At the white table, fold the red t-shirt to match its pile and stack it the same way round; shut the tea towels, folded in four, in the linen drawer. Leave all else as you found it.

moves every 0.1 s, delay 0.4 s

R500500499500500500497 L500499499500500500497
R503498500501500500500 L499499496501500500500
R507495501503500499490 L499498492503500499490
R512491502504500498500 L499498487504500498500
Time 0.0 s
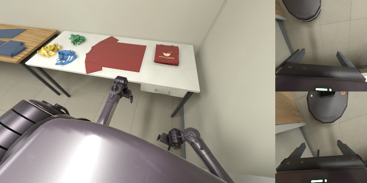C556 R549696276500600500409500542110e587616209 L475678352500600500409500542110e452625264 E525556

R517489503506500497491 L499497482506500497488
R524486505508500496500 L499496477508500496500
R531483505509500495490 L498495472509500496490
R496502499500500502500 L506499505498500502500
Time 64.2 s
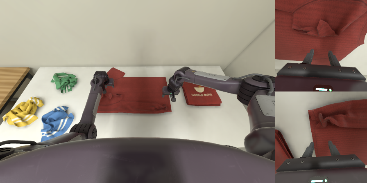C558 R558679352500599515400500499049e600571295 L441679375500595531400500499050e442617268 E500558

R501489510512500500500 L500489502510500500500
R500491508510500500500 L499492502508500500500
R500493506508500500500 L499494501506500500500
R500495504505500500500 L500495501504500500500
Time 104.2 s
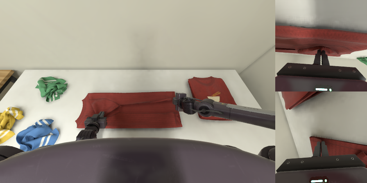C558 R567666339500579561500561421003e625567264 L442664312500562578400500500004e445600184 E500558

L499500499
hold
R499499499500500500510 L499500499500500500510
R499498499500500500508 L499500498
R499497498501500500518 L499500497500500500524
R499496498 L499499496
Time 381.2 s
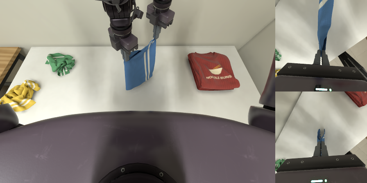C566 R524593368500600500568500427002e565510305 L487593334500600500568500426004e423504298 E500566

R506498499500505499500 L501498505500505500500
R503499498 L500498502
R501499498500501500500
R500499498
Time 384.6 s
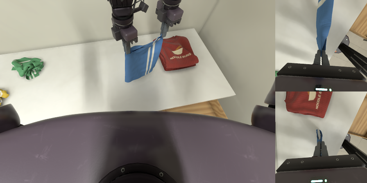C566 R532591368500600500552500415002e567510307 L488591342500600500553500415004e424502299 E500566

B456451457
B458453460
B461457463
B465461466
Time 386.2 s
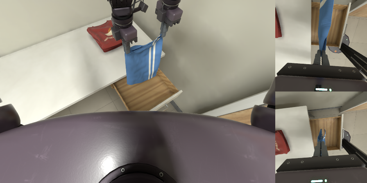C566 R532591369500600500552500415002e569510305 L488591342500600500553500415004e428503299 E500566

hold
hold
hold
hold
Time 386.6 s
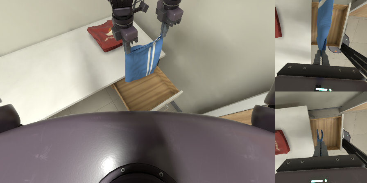C566 R532591369500600500552500415002e570510304 L488591342500600500553500415004e428503299 E500566

E500496
E500488
E500482
E500485
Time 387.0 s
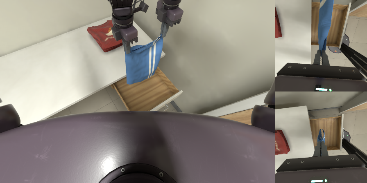C566 R532591369500600500552500415002e570510304 L488591342500600500553500415004e428503299 E500566

hold
hold
hold
R500499498
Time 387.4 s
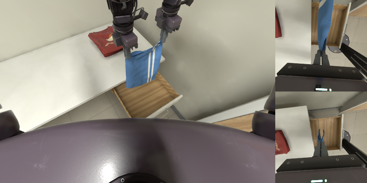C563 R532591368500600500552500415002e570510303 L488591341500600500553500415004e428503298 E500563

hold
hold
hold
hold
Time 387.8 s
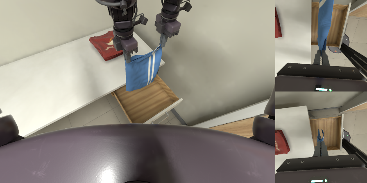C562 R532592367500600500552500415002e570511303 L488592341500600500553500415004e428504298 E500562

hold
hold
hold
hold
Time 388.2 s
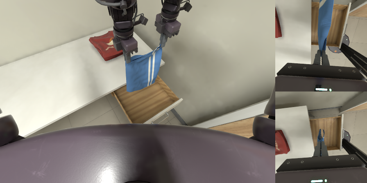C562 R532592367500600500552500415002e570511303 L488592341500600500553500415004e428504298 E500562

hold
hold
hold
hold
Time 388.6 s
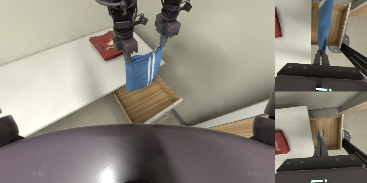C562 R532592367500600500552500415002e570511303 L488592341500600500553500415004e428504298 E500562

hold
hold
hold
hold
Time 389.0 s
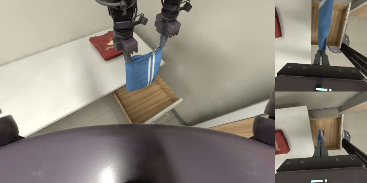C562 R532592367500600500552500415002e570511303 L488592341500600500553500415004e428504298 E500562

hold
hold
hold
hold
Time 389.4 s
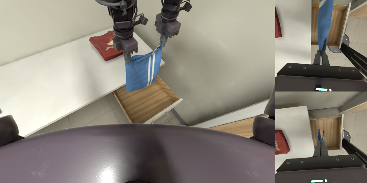C562 R532592367500600500552500415002e570511303 L488592341500600500553500415004e428504298 E500562

hold
hold
R500503498e496506502 L500503498e502505501
R500510498e496513502 L500510498e502512501
R500517499e496520502 L499517499e502519501
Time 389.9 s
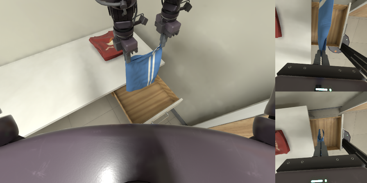C562 R532592367500600500552500415002e570511303 L488592341500600500553500415004e428504298 E500562

R500522499e497524503 L499522499e502523502
R500525499e498525503 L500525499e502524503
R500524498e498524503 L500524499e502523503
R500519498e497521502 L500519498e502521502
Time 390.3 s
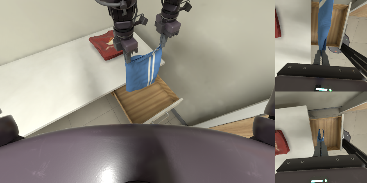C562 R532592367500600500552500415002e570511303 L488592341500600500553500415004e428504298 E500562

R500517498e496520501 L500517498e502520501
R500519498e496522502 L499519498e502521501
R500519498e496522502 L499519498e502521501
R500518499e496521502 L500518499e502520501
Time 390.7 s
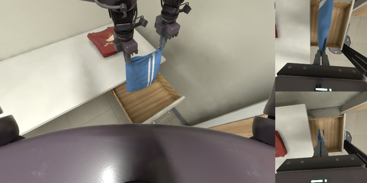C562 R532594367500600500552500415002e571512303 L488594341500600500553500415004e428504298 E500562

R500518499e496521502 L500518499e503520501
R500518499e496522502 L500518499e502520501
R500515498e496520501 L500515499e502519500
R500508498e495515500 L499509498e502514499
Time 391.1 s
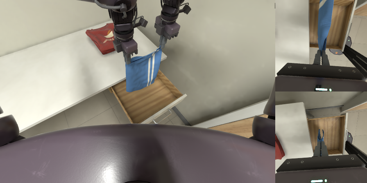C562 R532594367500600500552500415002e571512303 L488594341500600500553500415004e428504298 E500562

R500502498 L499502498
hold
hold
hold
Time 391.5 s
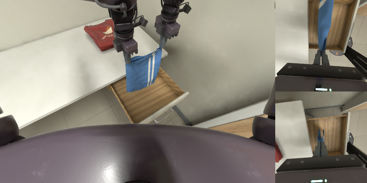C562 R532593368500600500552500415002e570511303 L488593341500600500553500415004e428504298 E500562

hold
L500500499
hold
hold
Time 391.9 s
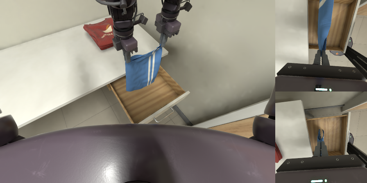C562 R532591368500600500552500415002e570511303 L488591341500600500553500415004e428503298 E500562

hold
R500503499 L500503498
R500507499 L500508498
R500512498 L500512498
R500516498 L501515497
R502520495500499500500 L502519494
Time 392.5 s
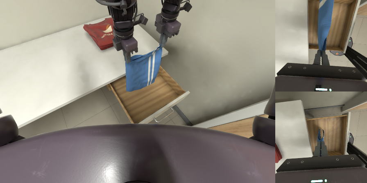C562 R532592368500600500552500415002e570511303 L488592341500600500553500415004e428503298 E500562

R505521492 L504522491
R507520488 L507521488
R509519485 L509518484
R510516482 L510516482
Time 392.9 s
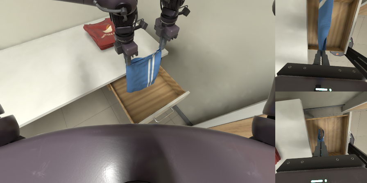C562 R532597367500600500553500415002e571513304 L489597340500600500553500415004e428506299 E500562

R511514481 L511515481500500500500
R511513480 L511513480
R511512480e516503494 L511512480
R512512480e516502493 L511511480
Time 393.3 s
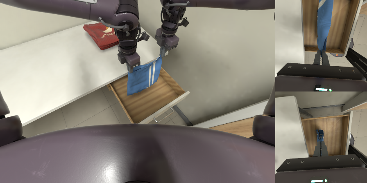C562 R535606363500600500553500415002e578517304 L491606336500600500553500415004e429510302 E500562

R512512480 L511512480
R512512480 L511512480
R512512480 L511512481
R511512481 L511512480
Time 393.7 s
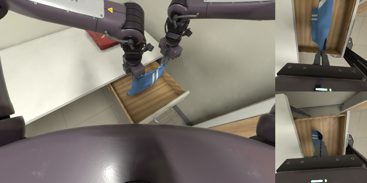C562 R540612355500600500553500415002e586519301 L496612328500600500553500415004e431513305 E500562

R511512480 L511513480
R511512480 L511513480
R511513481 L510513481
R510514481 L510513481e515507503
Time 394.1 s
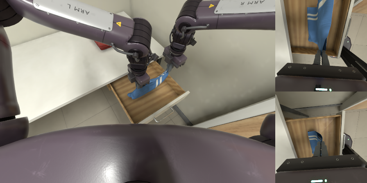C562 R545618347500600500553500415002e594520298 L502618319500600500553500415004e435516307 E500562

R510514481e516515493 L511514481e516507503
R511513481 L510514481
R511514482 L510514481
R509515483 L509516483
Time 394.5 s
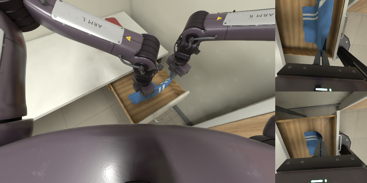C562 R550624339500600500553500415002e601523294 L507624311500600500553500415004e441520309 E500562

R507518485e510515495 L507518485
R506520488e510520496 L505521488
R505522491 L504522491
R503520494e504516500 L503520494
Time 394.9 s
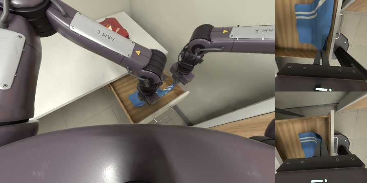C562 R555631331500600500553500415002e608529290 L512630303500600500553500415004e448524310 E500562

R501516497e502516501 L501517496
R500512497 L500513497
R500508497 L500508498
R500504499 L500503498
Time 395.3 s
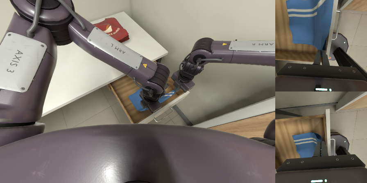C562 R558640326500600500553500415002e612536289 L515640298500600500553500415004e454530312 E500562

hold
R499499499
hold
hold
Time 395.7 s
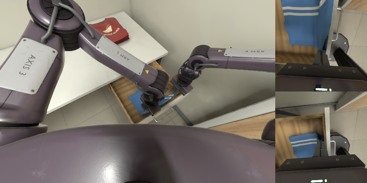C562 R559646324500600500553500415002e612540288 L515646297500600500553500415004e456534312 E500562

hold
R499499500 L498500500
R498499500
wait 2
L499499499
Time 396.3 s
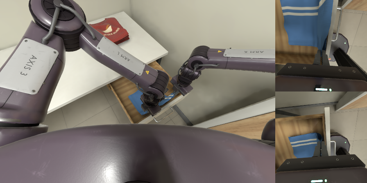C562 R559646325500600500553500415002e612541289 L516646297500600500553500415004e457534312 E500562

hold
R499500501 L498500500
R497501503 L496501503
R494502506 L494503506
R492504509 L492504509
R490506511 L490506511
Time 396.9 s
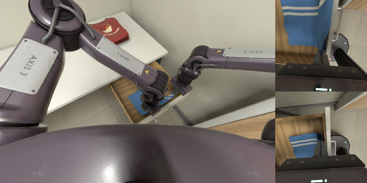C562 R559646325500600500553500415002e612541289 L515646297500600500553500415004e456534312 E500562

R488508513 L488509513
R488511514 L487511515
R488512515500500499500 L488512514499500499500
R488512514499500499500 L488513514498500499500
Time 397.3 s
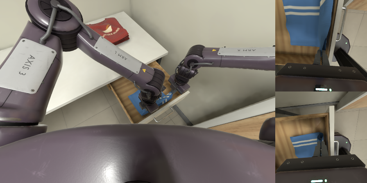C562 R556648328500600500553500415002e609541292 L513648301500600500553500415004e454535313 E500562

R488512514499500499500 L488513514
R489512514499500499500 L488512514499500499500
R489512514 L488512513
R488513513499500499500 L488513513499501499500
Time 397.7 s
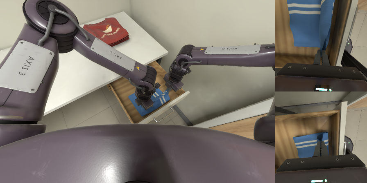C562 R551653335501600499554499416002e603544298 L508653307501600499553499416004e450537313 E500562

R488513513 L488513513499501499500
R489513514499500499500 L489513514499500499500
R489513514 L489514514499500499500e490515501
R489513513499501499500 L489514513499500499500e489517501
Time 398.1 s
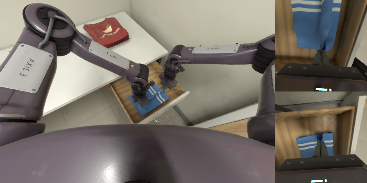C562 R547659341502600497554496416002e594548304 L503659314502600497553497416004e446540314 E500562

R489514512 L489514512499500499500
R489514513499500499500 L489514513
R490514513 L489514513499501499500e491519499
R490514513499500499500 L489514512e488522498
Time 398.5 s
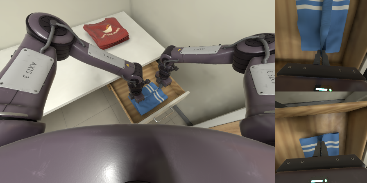C562 R542665348503600495554494416002e585553308 L498665320503600495553494416004e442544314 E500562

R490514512 L489514513499500499500e492521498
R490512511 L490513512e496517498
R492510510500500499500 L491511510499500500500
R494508507 L493509507
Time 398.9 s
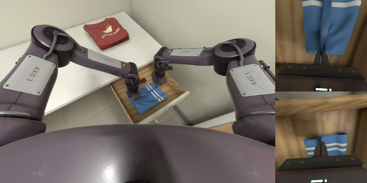C562 R537672354504600493553492416002e574559311 L494672326504600493553492416004e439551314 E500562

R496506505 L495507504
R498504503500500500500 L498504503500500499500
L499501501
R500502499
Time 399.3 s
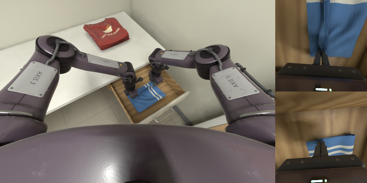C562 R533678359505600492553490416002e562565312 L490678332505600491553490416004e436558313 E500562

hold
hold
hold
R500502499500500500510 L499500500500500501510
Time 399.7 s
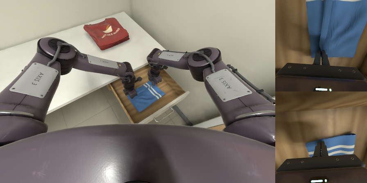C562 R532679361505599491553490416002e558567312 L489679333506599491553489416004e436559313 E500562

R499502501500500500520 L498500502501500501518
R498503502502500501500 L497501503502500501500
R497503502503500501524 L496501504503500502517
R497504503504500502500 L497501504504500503500
R497506503504500503500 L497503505504500503500e501507499
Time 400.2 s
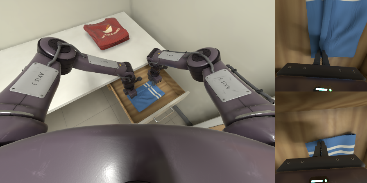C562 R532679361505599491553490416002e557567312 L489679333506599491553489416004e436559313 E500562

R498507502503500502500 L497502504503500502500e499508499
R498507502503500501500 L497502504503500502500e500506499
R496507504503500502500 L496503506503500502500e501506499
R495508506503501502500 L495503508503500502500e500506499
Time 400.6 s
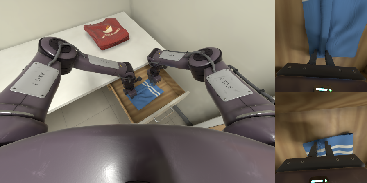C562 R531679364503600496554495416025e558567312 L488680336503600496553495416025e437559314 E500562

R495508507503501502500 L493503509504500503500e500507499
R494507507504500502500 L493503508504500503500e500506499
R494507508504500502500 L493504508504500503500e501504499
R494507508504500502500 L492504509505500503500
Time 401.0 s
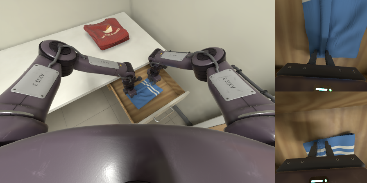C562 R529679366499600501554501416025e561567313 L486680338500600500553500415026e436561314 E500562

R494507508504500503500 L492504509505499503500
R494506507503500503500 L493504508504499503500e501507499
R496503504 L495501505e499507499
R498498500500500500500 L496496503500500501500e496503499
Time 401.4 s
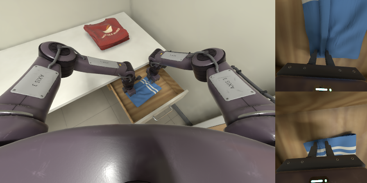C562 R527679370496600506553507416025e561568313 L484680342497600506553506415026e435562313 E500562

R499491499499500499500 L498489501499500500500
R500482498499500499500 L500481498498500499500
R501474495498500499500 L502473495498500499500
R503470493498500498503 L503470494498500499503
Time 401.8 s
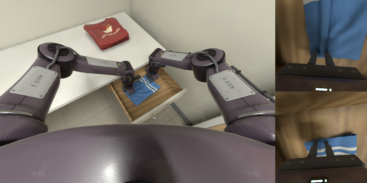C562 R525678373494599509553511416026e561568312 L482679344495599509553511416026e434563313 E500562

R504470493498500498500 L503470495498500499500
R504470494497500499500 L503471495498500498500
R503470494497500499500 L503471494497500498500
R503471494498500498500 L502471494497500499504
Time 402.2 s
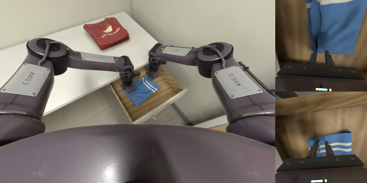C562 R525670371496600506553507416026e563563312 L483670342496600506553507416026e431559312 E500562

R503475494498500498500 L502474495498500499500
R502479495498500499500 L502479496
R501484496 L502485497499500499500
R501489497499500499500 L501490497
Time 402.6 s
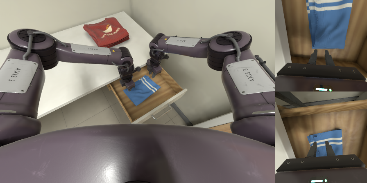C562 R527657369498600503553503416029e567554313 L484657340499600503553503415026e426552312 E500562

R501494498 L500494498499500500500
hold
hold
hold
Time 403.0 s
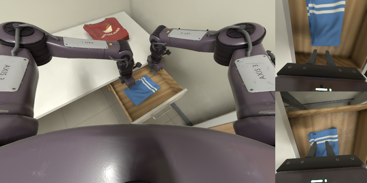C562 R528649368500600501554501416029e569549313 L485649339500600501553501415030e424547311 E500562

hold
hold
R501500498 L501500498
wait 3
R501498498 L500497500500497500500
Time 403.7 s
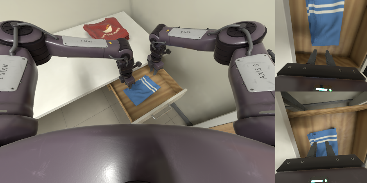C562 R528648368500600500553500415029e569548313 L485648339500600500553500415030e424547311 E500562

R502496497500501500500 L499494502500494500500
R503494497500502500500 L498490504500492500500
R503493496500502500503 L498487504500489500503
R504491495500502500500 L497484505500485500500
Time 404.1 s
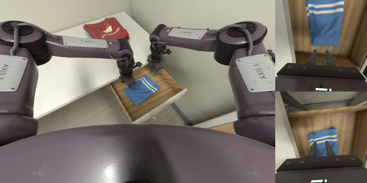C562 R528648367500600500553500416029e569548313 L485648339500600500554500416030e424547311 E500562

R505489494500503500500 L496482506500483500504e498488499
R506488494500503500500e506493498 L494483505500482500500e499482499
R505489494500503500500 L494484503500482500500e501486499
R505489493500503500500 L493486501500482500500e497490498
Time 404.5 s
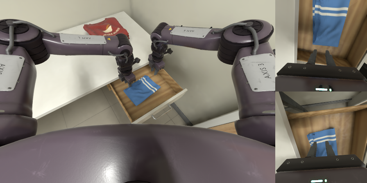C562 R529646366500600500551500414029e571547313 L484643341500600500566500425030e423546311 E500562

R505490492500503500500 L491489499500483500500e494492497
R505490492500503500503 L490490498500483500500e493494497
R505490492500503500500 L489492497500482500503e492498497
R505490492500503500500 L489493497500482500500e492494496
